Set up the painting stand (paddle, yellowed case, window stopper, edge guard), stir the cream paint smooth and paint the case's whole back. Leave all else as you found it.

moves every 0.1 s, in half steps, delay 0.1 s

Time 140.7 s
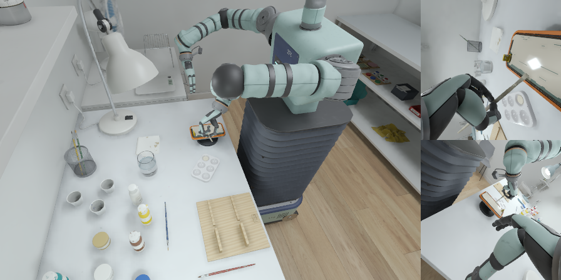C547 R481657486500600500522500402081t513484601i518594602m503595603e522605561 L501664404514581443597499523000t515470590i516455592m505462554e515581377

L449496483
L492496493
L541496506
L577496517
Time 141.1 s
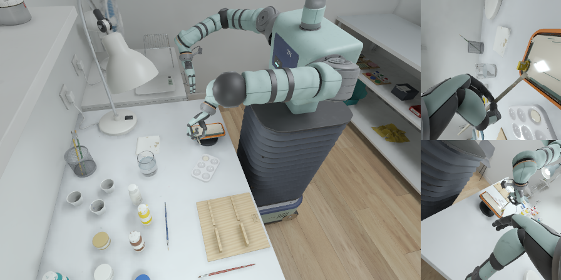C547 R481657486500600500522500402081t513484601i518594602m503595603e522605561 L493664401514581443597500523000t515470590i516455592m505462554e516583371

L592496523
L595496522e494486552
L596496520e497490559
L589498519e499492565
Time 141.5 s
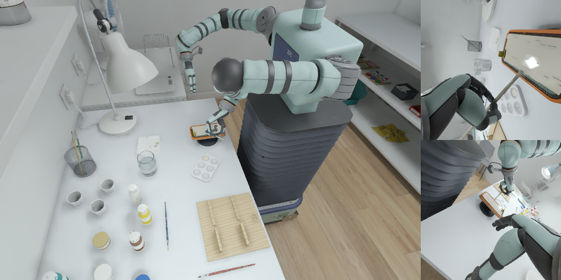C547 R481657486500600500522500402081t513484601i518594602m503595603e522605561 L513664406513581443598500522000t515470591i516455591m505462554e514579381

L555498509
L512498498
L460496486
L424498480e501514435
